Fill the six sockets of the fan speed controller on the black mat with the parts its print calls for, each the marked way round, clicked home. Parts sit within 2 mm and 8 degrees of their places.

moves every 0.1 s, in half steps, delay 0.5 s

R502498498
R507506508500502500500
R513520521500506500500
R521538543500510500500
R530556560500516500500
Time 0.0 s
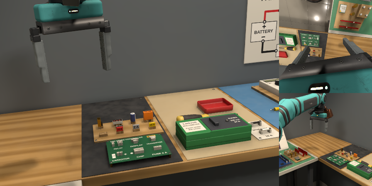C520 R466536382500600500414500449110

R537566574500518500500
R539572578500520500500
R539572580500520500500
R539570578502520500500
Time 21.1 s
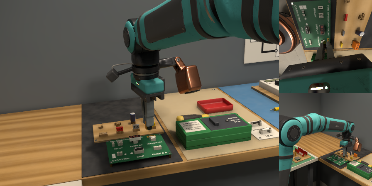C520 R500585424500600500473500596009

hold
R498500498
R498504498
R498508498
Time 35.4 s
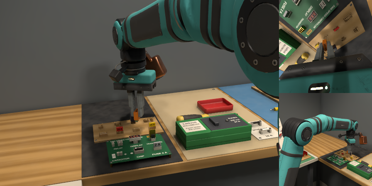C520 R489585439501600500401501515011

R468498446498386500500
R471498450498386500500
R477502457498386500500
R482504467500390502500
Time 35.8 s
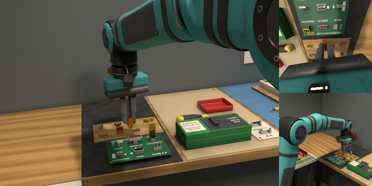C520 R483585429500600501414501448011

R489510479500404502500
R495510490500424500500
R500508496498452500500
R502506498
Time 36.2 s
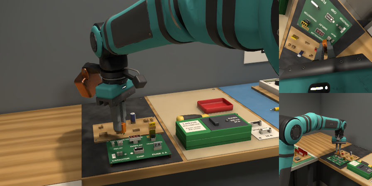C520 R478585420501600500467501406011

hold
hold
hold
R500500498
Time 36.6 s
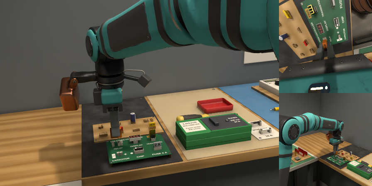C520 R476587418500600500516500401011

R500504500
R500508500
R500512498
R502516498
R500522498
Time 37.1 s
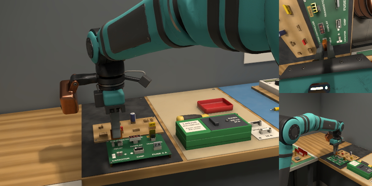C520 R477588418500600500518500402011

R500530498
R500536498
R500534498
R500528498
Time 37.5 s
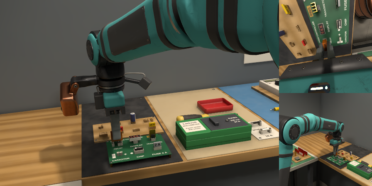C520 R477589418500600500518500402011

R500512498
R500498498
R500494498
hold
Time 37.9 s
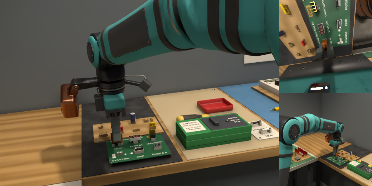C520 R477590418500600501518501402011

hold
hold
R500494498502500500511
hold
hold
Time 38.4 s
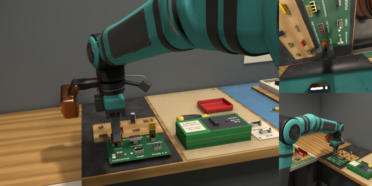C520 R477590418500600500518500402011

hold
hold
hold
R502482498
R502464502
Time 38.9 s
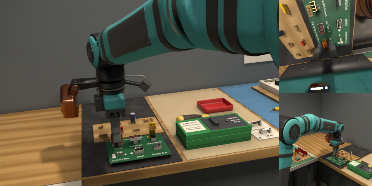C520 R476590418500600500518500402022

R505440514
R510432533
R520442565
R528462594500500500506
R533484614
R536496620
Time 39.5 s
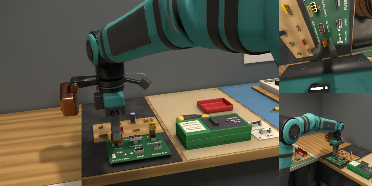C520 R477587418500600500518500402022

R533512614
R531526600
R520536569
R512538537
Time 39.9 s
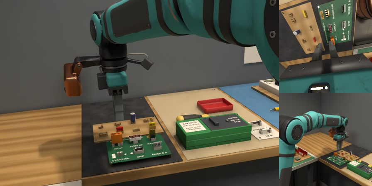C520 R480578430500600500518500402028

R505528510
R502514500
R500504498
R500498498500500500500
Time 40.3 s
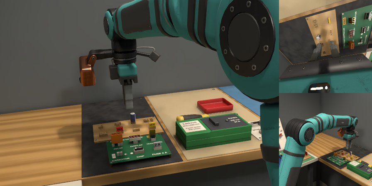C520 R485580450500600500518500402028

R500498498
hold
hold
R498510498
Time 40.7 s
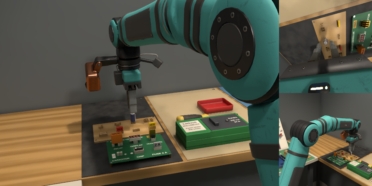C520 R487585453500600500518500402028

R498522498
R498530498
R500526498
R500518496
R500510496
